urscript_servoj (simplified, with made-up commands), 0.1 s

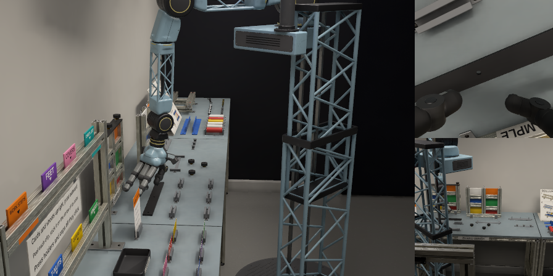R joints -69 85 -6 94 -12 -7 -26, 339 526 835, 12 10 -99, -30 95 7, 50, tips 0 -38 161, 30 125 156, 0 35 162, -30 125 156. Torso joints 926. Base. Camera -1246 1717 1621, 70 -66 -28, -69 -73 1
servoj([-1.2020, 1.4847, -0.0999, 1.6395, -0.2167, -0.1273, -0.4539])
rq_move(172)
set_thumb([0.000, -0.038, 0.161])
set_index([0.030, 0.125, 0.156])
set_middle([0.000, 0.035, 0.162])
set_ring([-0.030, 0.125, 0.156])
set_torso([0.926])
set_base([0.000, 0.000, 0.0000])

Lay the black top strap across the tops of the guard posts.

servoj([-1.1644, 1.4804, -0.0616, 1.6398, -0.1061, -0.0982, -0.3465])
set_thumb([0.000, -0.040, 0.162])
set_index([0.030, 0.126, 0.156])
set_middle([0.000, 0.034, 0.160])
set_ring([-0.030, 0.125, 0.157])
set_base([0.000, 0.000, -0.0003])
